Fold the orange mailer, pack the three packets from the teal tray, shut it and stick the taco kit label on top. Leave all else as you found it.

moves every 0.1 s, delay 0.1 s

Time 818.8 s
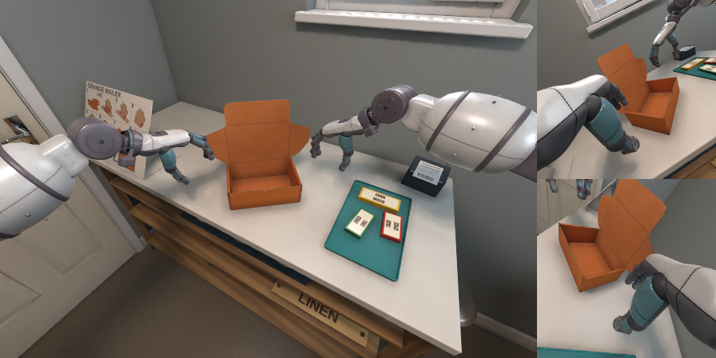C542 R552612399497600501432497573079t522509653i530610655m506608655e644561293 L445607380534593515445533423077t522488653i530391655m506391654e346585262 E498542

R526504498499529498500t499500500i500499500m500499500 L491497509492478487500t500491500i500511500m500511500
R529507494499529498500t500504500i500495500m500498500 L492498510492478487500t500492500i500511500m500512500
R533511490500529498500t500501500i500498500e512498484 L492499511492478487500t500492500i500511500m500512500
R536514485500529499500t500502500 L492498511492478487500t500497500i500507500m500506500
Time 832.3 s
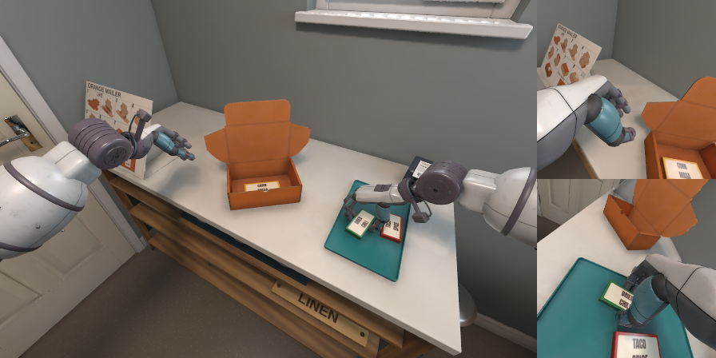C542 R573641357500600500426500567049t522522654i530592655m505591655e665559259 L436602394561572533548500412034t521469653i530415654m506414654e352598261 E498542

Rt500508499i500497499
Rt500514498i500496499m500500499
Rt500512498m500498499
Ri500493499m501495499
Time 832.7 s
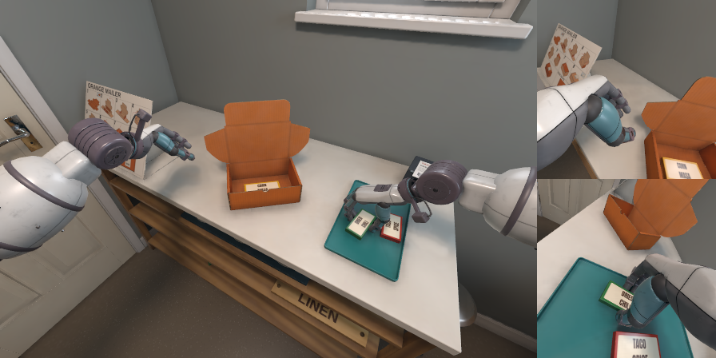C542 R573641357500600500426500567048t522523653i530591654m505591654e665559259 L436602394561572533548500412034t521469653i530415654m506414654e352598261 E498542

Rt501510499i500492499
hold
Rm500495499
hold
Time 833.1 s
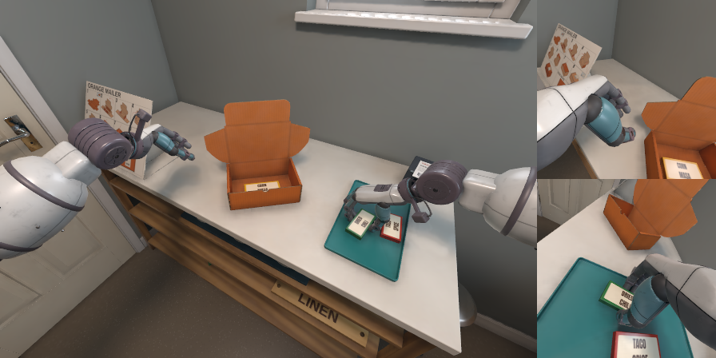C542 R573641357500600500426500567047t521523653i530590655m506591654e665559259 L436602394561572533548500412034t521469653i530415654m506414654e352598261 E498542

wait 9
R499500501
hold
hold
hold
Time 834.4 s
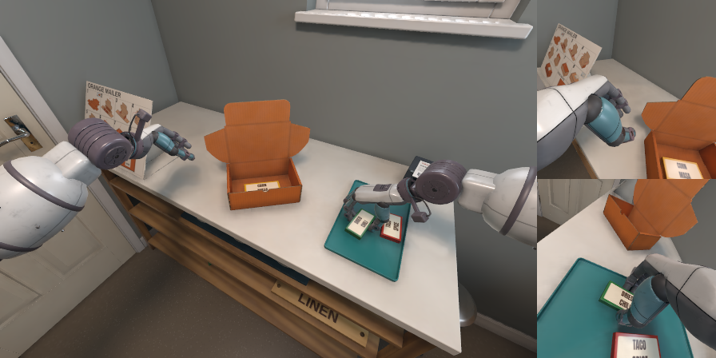C542 R572641358500600500426500567047t521523653i530590655m506590654e665560259 L436602394561572533548500412034t521469653i530415654m506414654e352598261 E498542

hold
R501497500
R501485500t502511499i500494499
R499471501
R496460505500502500500
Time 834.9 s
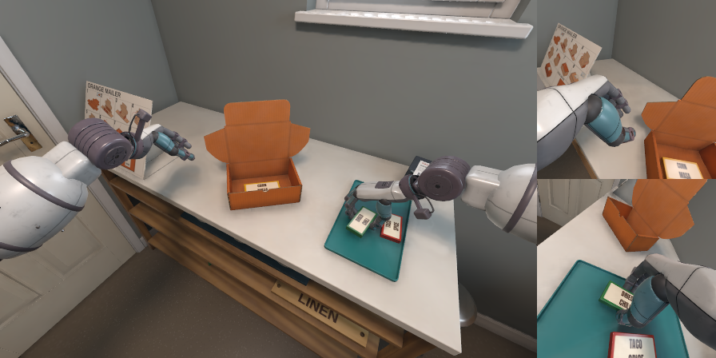C542 R573637358500600500426500567047t522523653i530590655m506590654e665559258 L436602394561572533548500412034t521469653i530415654m506414654e352598261 E498542

R491457512500504500500
R480466530500508500500e489497529
R468481546500513500500
R462489556500515500500
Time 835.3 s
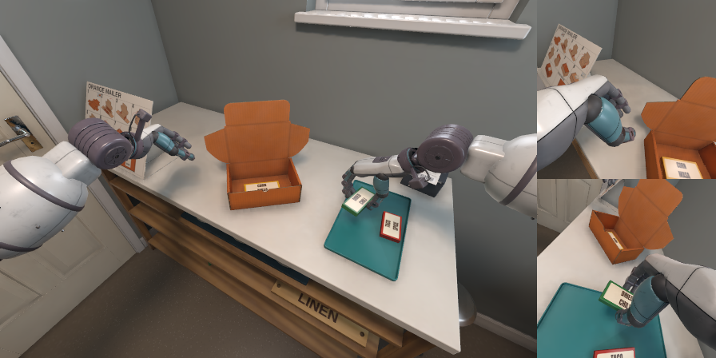C542 R566621367500600500433500574047t523523654i530590655m506590654e663556264 L436602394561572533548500412034t521469653i530415654m506414654e352598262 E498542

R460491557500516500500
R458491554500516500500
R454491549501516499500e458506554
R445493534502515499500e457504550
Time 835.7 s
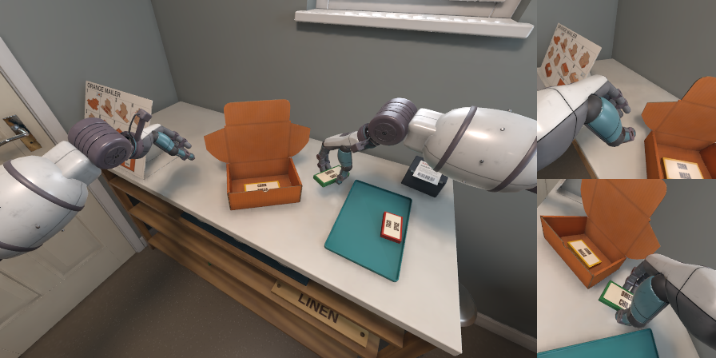C542 R549617390499600498452501588047t523523654i530590655m506590654e649561288 L436602394561572533548500412034t521469653i530415654m506414654e352598261 E498542

R436496518502514499500e457506544
R432500504501512499500e455509540
R431498498501511500500e453508537
R431501495501511500500e449508536
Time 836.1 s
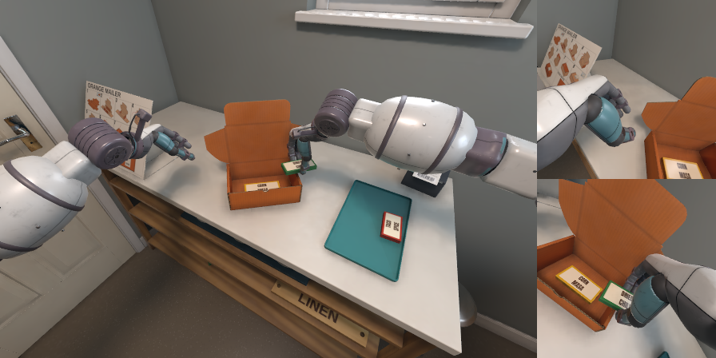C542 R522615397500600499471501596047t523523654i530590655m506590654e630563308 L436602394561572533548500412034t521469653i530415654m506414654e352598261 E498542

R434504495501510499500e447508533
R448517498501507500500e456512523
R466533499500505500500e470518512
R485544500e484523503
